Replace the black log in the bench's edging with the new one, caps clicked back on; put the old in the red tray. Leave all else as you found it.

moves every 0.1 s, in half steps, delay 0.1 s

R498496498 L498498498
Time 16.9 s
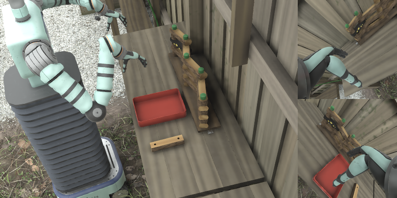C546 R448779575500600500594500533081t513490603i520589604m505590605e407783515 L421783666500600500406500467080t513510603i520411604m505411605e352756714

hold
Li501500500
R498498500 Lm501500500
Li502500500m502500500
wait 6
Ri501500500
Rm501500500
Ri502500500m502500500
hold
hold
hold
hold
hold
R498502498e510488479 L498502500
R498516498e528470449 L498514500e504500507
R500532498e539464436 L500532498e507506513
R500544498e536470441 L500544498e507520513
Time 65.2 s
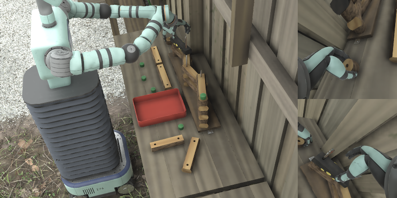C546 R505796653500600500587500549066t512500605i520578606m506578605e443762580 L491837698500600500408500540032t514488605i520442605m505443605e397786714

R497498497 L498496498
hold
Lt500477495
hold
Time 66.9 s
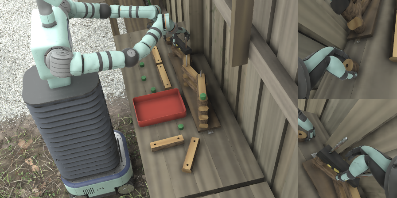C546 R505809652500600500587500549054t513505605i520573606m506570605e442767580 L491837698500600500408500540032t513488604i520442605m505442605e397786714

R497516497t500503500i500497500m500495500
Rt500503500i500497500m500495500
Rt500503500i500496500m500495500
Rt500503500i500496500m500495500
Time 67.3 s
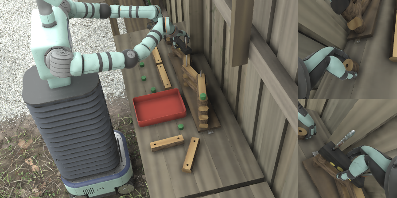C546 R505811652500600500587500549047t513507605i520570606m506565605e441768580 L491837698500600500408500540032t513488604i520442605m505442605e397786714

Rt500503500i500496500m500495500
Rt500503500i500495500m500500499
Rt500504500i500495500m500501500
Rt500499500i500494500
Ri500496500
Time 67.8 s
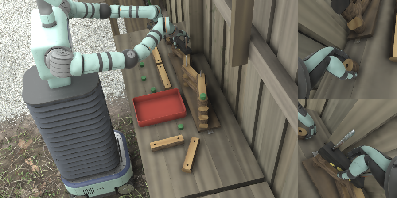C546 R505811652500600500587500549042t513510605i520564606m506565606e441768580 L490837698500600500408500540032t513488604i520442605m505442605e397786714

Rt500511499i500494499m500495499
Rt501522496i499489497m499489497
Rt502530492i498485496m499486495
R497494497
R498480498t503530492i498483496m500485495
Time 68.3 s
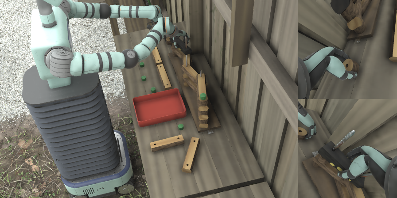C546 R505811652500600500587500549038t512512604i520562605m505562605e441768580 L491837698500600500408500540032t513488604i520442605m505442605e397786714

R500462498i499483496
R499448496
R497440497
R497436497
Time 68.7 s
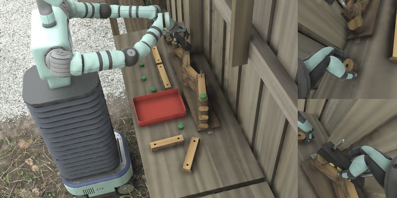C546 R506801652500600500587500549037t513512605i520562605m506562605e443764580 L491837698500600500408500540032t513488604i520442605m505442605e397786714

R497436497
R497434497e507460505
R495436497
R497436497
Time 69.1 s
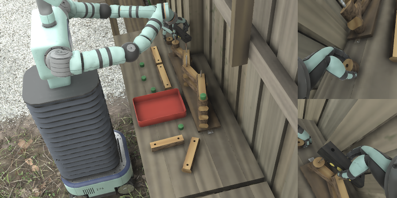C546 R505788652500600500587500549037t513512605i521562605m506562605e444757580 L491837698500600500408500540032t513488604i520442605m505442605e397786714

R495440495500498500500
R481452480500492500500
R464466459500484500500
R449488438500476500500
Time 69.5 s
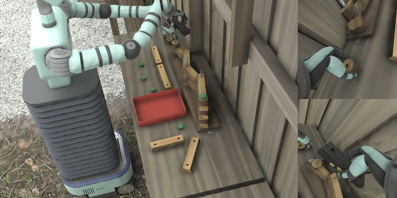C546 R502777649500600500584500554037t513512605i521562605m506562605e446755574 L491837698500600500408500540032t513488604i520442605m505442605e397786714

R437506422500468502500
R432514415500464502500
R432518415500464502500
R438524413498464502500
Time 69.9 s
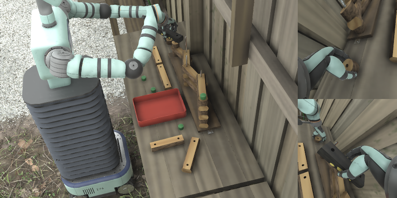C546 R488780631501600500568499573037t513512605i521561605m506562605e447766551 L491837698500600500408500540032t513488604i520442605m505442605e397786714

R445528412498464502500
R456534412498464502500
R462540410498462502500
R469544408498462502500
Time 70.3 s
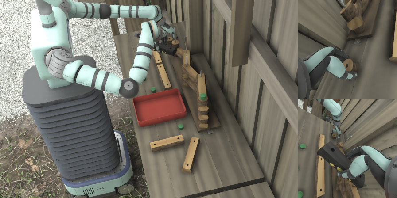C546 R478788612501600500545500589037t513512605i521561605m506562605e440774531 L490837698500600500408500540032t513488604i520442605m505442605e397786714

R478548409498464502500
R482552410500464502500e452536441
R485554407500464502500e451534447
R485556407498464502500e455526453
